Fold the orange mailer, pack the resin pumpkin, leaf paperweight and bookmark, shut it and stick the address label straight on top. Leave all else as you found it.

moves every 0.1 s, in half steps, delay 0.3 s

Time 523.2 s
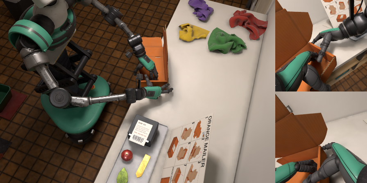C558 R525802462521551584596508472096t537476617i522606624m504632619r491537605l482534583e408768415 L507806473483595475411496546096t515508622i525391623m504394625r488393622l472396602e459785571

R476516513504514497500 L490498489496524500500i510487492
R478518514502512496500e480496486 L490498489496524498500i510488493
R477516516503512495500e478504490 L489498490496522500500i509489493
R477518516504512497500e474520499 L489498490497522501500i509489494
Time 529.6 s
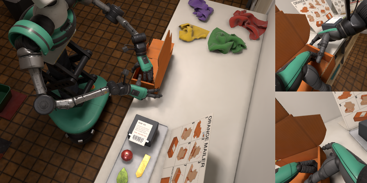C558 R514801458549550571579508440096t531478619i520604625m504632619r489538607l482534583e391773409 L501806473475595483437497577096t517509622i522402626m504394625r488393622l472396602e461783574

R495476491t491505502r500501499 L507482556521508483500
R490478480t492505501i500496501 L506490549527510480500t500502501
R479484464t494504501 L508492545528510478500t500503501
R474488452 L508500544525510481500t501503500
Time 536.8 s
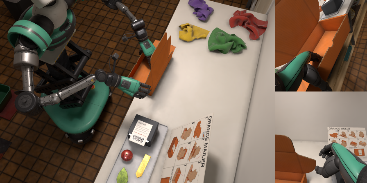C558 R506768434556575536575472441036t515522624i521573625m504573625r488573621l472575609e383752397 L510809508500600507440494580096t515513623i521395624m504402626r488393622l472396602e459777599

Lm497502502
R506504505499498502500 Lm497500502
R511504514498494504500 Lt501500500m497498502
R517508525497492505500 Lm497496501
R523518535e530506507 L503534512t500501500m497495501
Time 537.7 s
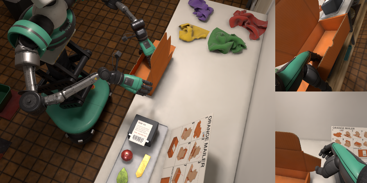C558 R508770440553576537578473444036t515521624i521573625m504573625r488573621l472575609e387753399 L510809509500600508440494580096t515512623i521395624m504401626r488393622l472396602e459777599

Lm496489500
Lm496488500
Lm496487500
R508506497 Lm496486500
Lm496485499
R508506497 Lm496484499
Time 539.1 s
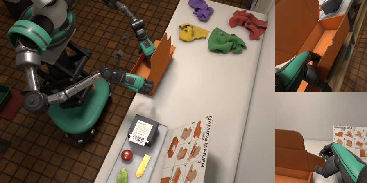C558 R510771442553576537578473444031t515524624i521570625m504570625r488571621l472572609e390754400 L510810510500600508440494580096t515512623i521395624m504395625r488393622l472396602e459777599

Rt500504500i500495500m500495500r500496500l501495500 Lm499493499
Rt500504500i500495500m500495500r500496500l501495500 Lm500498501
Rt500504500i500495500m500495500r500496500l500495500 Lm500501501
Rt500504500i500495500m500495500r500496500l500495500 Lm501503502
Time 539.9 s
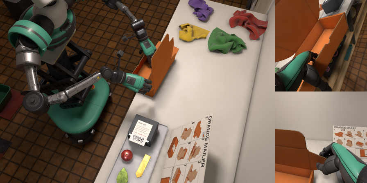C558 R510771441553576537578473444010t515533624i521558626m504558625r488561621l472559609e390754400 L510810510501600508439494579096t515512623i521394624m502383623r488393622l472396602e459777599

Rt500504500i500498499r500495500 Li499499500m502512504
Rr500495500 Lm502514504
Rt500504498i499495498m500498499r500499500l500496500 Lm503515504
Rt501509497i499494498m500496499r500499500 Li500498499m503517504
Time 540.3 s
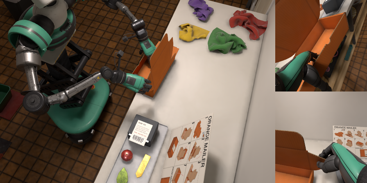C558 R510771441553576537578473444002t515538624i521553626m504557626r488555622l472554609e390754399 L511810510501600508439494579096t515512623i521395624m502384623r488393622l472396602e459777599

Rt501513495i499494498m500496499 Lm503518504
R498506504504508500500i500495498r500498499 Li500497499m503520505
R490508507512520499500 Lm503521505
R486508511514528498500 Li500495498m503522504
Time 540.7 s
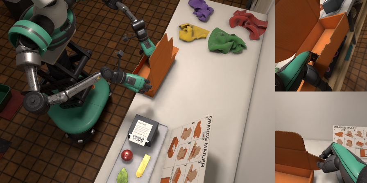C558 R510771441553576537578473444000t515537625i521550626m504554625r487553622l472550609e390754399 L511810509501600508439494579096t515512623i521396625m503386623r488393622l472396602e459778599

R488508512515530496500 Lm503524504
R487506514515530496500 Li500499500m503525504
R488506516515530496500 Lm503526504
R489506519516530494500 Lm503527504
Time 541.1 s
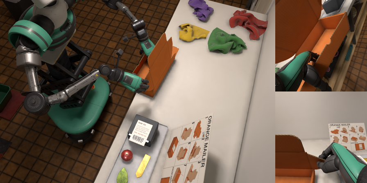C558 R508772443559573535569476432000t515537624i521550625m504553625r487554622l472549609e390756400 L511810509501600508439494579096t515512623i521394624m503386623r488393622l472396602e459777599

R492506523517530492500 Li500501500m502528504
R493506525517530492500i499497499 Lm502527504
R494506526515530492500 Lm502525503
R497506525513530491500e531528528
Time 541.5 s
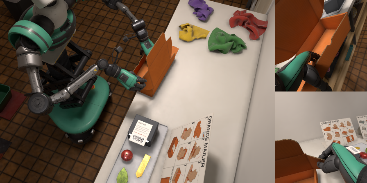C558 R505773445568567529553482417000t514537624i521549625m504553625r487555622l472549609e391761403 L512810509501600508439494579096t515512623i521393624m504390624r488393622l472396602e459777599

R497506525513530491500e534526531
R499504522510522493500
Lm503520502
Rt503511497i500494498m500499499 Lm503520503
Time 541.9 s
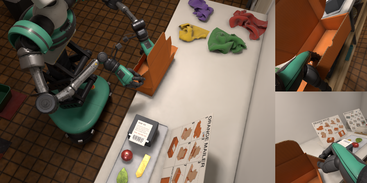C558 R504773448577560520533488406000t514538624i521551626m504554625r487554622l472549609e396768407 L512810509501600508439494579096t515512623i521395624m504395625r488393622l472396602e459777599

Lm503519503
hold
Lm502518503
hold
Lm502517502
R506502507t502508497i500495498r500499500
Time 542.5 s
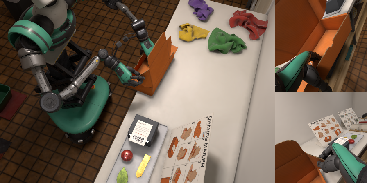C558 R503773450580558516526491404000t515539624i521551626m504554624r487553621l472549609e399770410 L512810509501600508439494579096t515512623i521395624m504396626r488393622l472396602e459777599

R503504512499500502500t501503499i500498500
R500506520497502505500t500499500i500501500m500501500r500501500 Lm502516503
R500508524497502507500t500499500m500502500r500502500l500502500
R501510527497502507500t500498500i500502500m500503500r500503500l500503500 Lm503515503
R504508535495500511500t500498499i500503500m500503500r500503500l500504500
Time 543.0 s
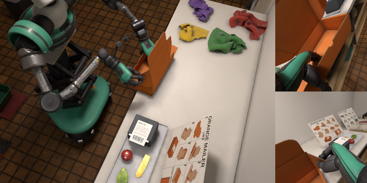C558 R503774450580558515525491404000t515538624i521552626m504553624r487553622l472549609e400770411 L512810509501600508439494579096t515512623i521395624m504396626r488393622l472396602e459777599

R508506544491496515500t499495500i500509501m500506501r500506500l500506500 Lm503515502
R515506553487494518500t499489500i500516498m500511501r500511500l500517500 Lm502514502
R520506556484492519500t499483499i500522495m500515501r501510500l500520500e556490535
R530506554480490519500t499480499i499525494m500518501r501512500l500516501
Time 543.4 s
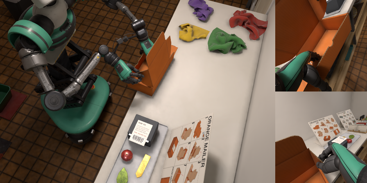C558 R502775455577563512524489403005t516535624i521554627m504556624r487556621l472552609e404772414 L511810509501600508439494579096t515512623i521395624m504395626r488393622l472396602e459777599

R537502548475488519500t500489500i499521494m500511500r500511500l500513500 Lm503513503
R544500538472486518500t500498500r500510500
R550498525472486513500i501500499l501505499
R554494507481490507500i501494502r500503500
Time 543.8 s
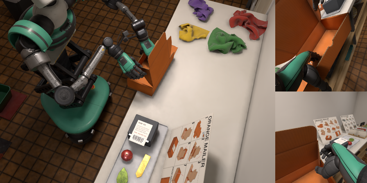C558 R504776464568573508530482406044t515517624i520581623m504573625r488568621l472572610e414770421 L511810509501600508439494579096t515512623i521395624m504395625r488393622l472396602e459777599

R553490490i501491502e518478508 Lm502513503
R554494479i501494503e512482503 Lm502512503
R550498477500498500500i501493502e510486502
R534502485i502494502
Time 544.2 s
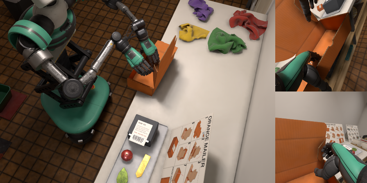C558 R513775469560580499539470413054t515515624i519590621m504578625r488578621l473580609e423766427 L511810509501600508439494579096t515512623i521395624m505395625r488393622l472396602e459777599

R511502496i502494502 Lm502512503
R473502510503498504500i502496502
R444504516502496510500
R440498505504490520500 Lm502511503
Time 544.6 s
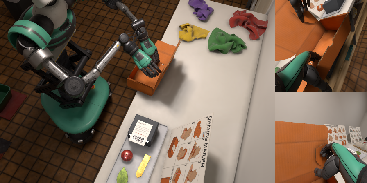C558 R522774465560580499540469413049t515515624i520580624m504578625r488578621l473580609e425763428 L511810509501600508439494579096t515512623i521395624m504394625r488393622l472396602e459777599

R450496490505486527500
R454498481502480523500i500501500e467488456
R449504483499474517500
R442510486493468510500 Lm501510503
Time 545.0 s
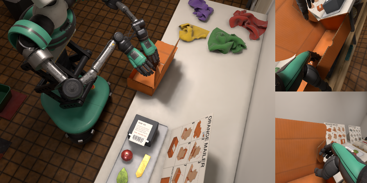C558 R513774468555583502544473414047t515515624i522576626m504578625r488578621l473580609e423765425 L511810509501600508439494579096t515512623i521395624m504394625r488393622l472396602e459777599

R438514491491466505500i499501500
R435516492489466499500
R440514492490468498500
R463510494494478499500
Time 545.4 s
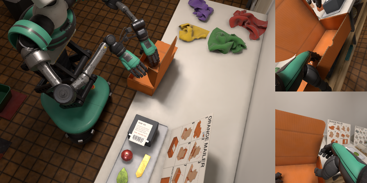C558 R501775465544589510561479424047t515515624i522577626m504578625r488578621l473580609e414763416 L511810509501600508439494579096t515512623i521395624m504395625r488393622l472396602e459777599

hold
Lm502510503
Lm502509503
R503502499
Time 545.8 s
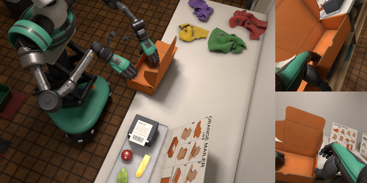C558 R489777463542590513575473440047t515515624i521578626m504578625r488578621l473580609e400762406 L511810509501600508439494579096t515512623i521395624m504394625r488393622l472396602e459777599

R503502499 Lm502509503
R501502498
R501500498
hold
hold
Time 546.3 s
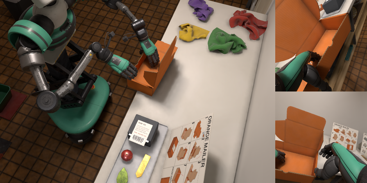C558 R489777464542590513576473440047t515515624i521578626m504578625r488578621l473580609e399762406 L511810509501600508439494579096t515512623i521395624m504394625r488393622l472396602e459777599

Lm502508503
R504502500
R502504501496494505500t500495500i500506499m500506500r500506500l500504500
R496510503488484512500t500489500i500511499m500511500r500511500l500510500e501484494
R491514505481478518500t500484500i500516500m500516500r500516500l500514498
R489514504480476519500t500482500i500517500m500517500r500515500l500513496
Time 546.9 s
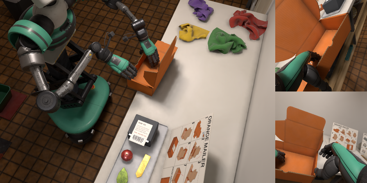C558 R489777463542590513576473440047t515515624i521578626m504578625r488578621l473580609e399762406 L511810509501600508439494579096t515512623i521395624m504394625r488393622l472396602e459777599

R489514506480474519500t500483499i500513500m500517500r500514500l500513494
R489514504480474519500t500488499i500508500m500512500l500508496
R489514506480474519500i500506499r500507500l499506497 Lm502508502
R489516506480474519500r500505500
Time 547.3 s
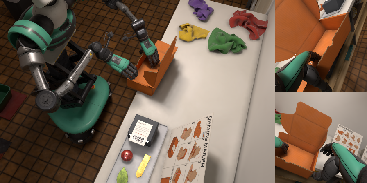C558 R486779464531595507585476454081t515499624i521595626m504594625r488595622l473595607e400759405 L511810509501600508439494579096t515512623i521395624m504394625r488393622l472396602e459777599

R500520515483472517500
R519524531489470515500
R535528547495468515500 Lm502507503
R546532557500466515500e550504530
